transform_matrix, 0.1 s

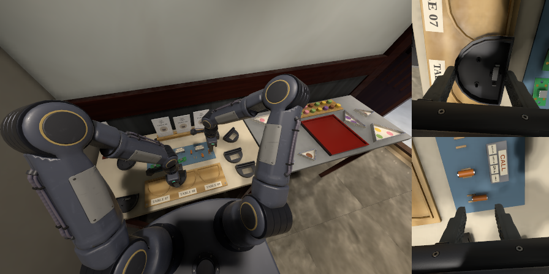R 459 -157 61, 0 0 -100, 100 -8 0, 40. L 329 58 47, 0 0 -100, 100 0 0, 70. Base. Camera 46 -20 727, 58 -16 -80, -26 -97 0
right matrix: 0.079 0.997 -0.002 0.459 0.997 -0.079 -0.001 -0.157 -0.001 -0.002 -1.000 0.061; gripper: 0.040
left matrix: 0.005 1.000 -0.001 0.329 1.000 -0.005 0.005 0.058 0.005 -0.001 -1.000 0.047; gripper: 0.070
base: 0.000 0.000 0.000

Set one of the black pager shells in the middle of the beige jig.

right matrix: 0.034 0.999 0.003 0.461 0.999 -0.034 -0.003 -0.155 -0.002 0.003 -1.000 0.054
left matrix: 0.004 1.000 -0.002 0.321 1.000 -0.004 -0.001 0.023 -0.001 -0.002 -1.000 0.047; gripper: 0.064
